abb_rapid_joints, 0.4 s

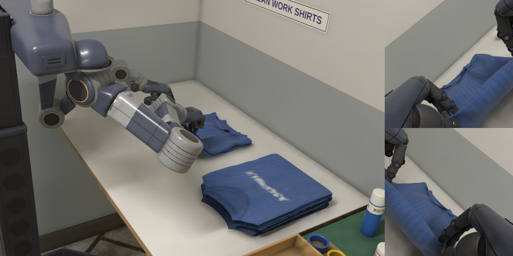R joints 58 68 -111 117 11 -50 70, 484 -111 907, 29 12 -95, 91 28 32, 1, tips 16 37 125, 25 52 126, 7 52 126, -10 43 56, -22 41 51. L joints 36 9 -55 115 6 -65 5, 490 72 908, 29 -13 -95, -90 29 -32, 2, tips 16 -36 125, 24 -54 127, 6 -54 126, -10 -43 56, -22 -42 51. Torso joints 579. Base. Camera -328 -1288 1692, 50 72 -47, 84 -54 7
T_ROB_R: MoveAbsJ [58.3,68.3,-110.8,117.3,10.6,-50.2,69.9], vmax, fine, tool0;
T_ROB_R: g_MoveTo 0.6;
T_ROB_R: Set_thumb [16.2,36.5,125.4];
T_ROB_R: Set_index [24.6,52.2,126.0];
T_ROB_R: Set_middle [7.0,52.1,126.1];
T_ROB_R: Set_ring [-9.9,43.0,55.7];
T_ROB_R: Set_little [-21.8,41.5,50.9];
T_ROB_L: MoveAbsJ [36.4,9.3,-54.9,114.9,6.0,-64.5,5.3], vmax, fine, tool0;
T_ROB_L: g_MoveTo 2.5;
T_ROB_L: Set_thumb [15.7,-36.4,125.4];
T_ROB_L: Set_index [23.8,-54.1,126.5];
T_ROB_L: Set_middle [5.9,-53.6,126.3];
T_ROB_L: Set_ring [-10.1,-43.4,55.8];
T_ROB_L: Set_little [-21.8,-41.8,50.7];
Set_torso [579.2];
Set_base [0.0,0.0,0.0];

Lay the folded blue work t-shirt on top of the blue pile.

T_ROB_R: MoveAbsJ [56.0,72.5,-106.8,116.8,17.4,-50.9,68.8], vmax, fine, tool0;
T_ROB_R: g_MoveTo 0.0;
T_ROB_R: Set_thumb [20.2,79.5,102.3];
T_ROB_R: Set_index [18.4,32.4,115.9];
T_ROB_R: Set_middle [3.8,32.0,113.6];
T_ROB_R: Set_ring [-10.0,43.6,55.4];
T_ROB_R: Set_little [-21.4,41.5,50.8];
T_ROB_L: MoveAbsJ [35.1,17.1,-55.9,114.7,8.8,-68.9,11.1], vmax, fine, tool0;
T_ROB_L: g_MoveTo 0.0;
T_ROB_L: Set_thumb [20.6,-79.3,102.4];
T_ROB_L: Set_index [18.7,-32.0,116.1];
T_ROB_L: Set_middle [4.8,-33.4,113.8];
T_ROB_L: Set_ring [-10.2,-43.6,55.6];
T_ROB_L: Set_little [-21.4,-41.7,50.6];
Set_base [-0.2,0.0,0.0];
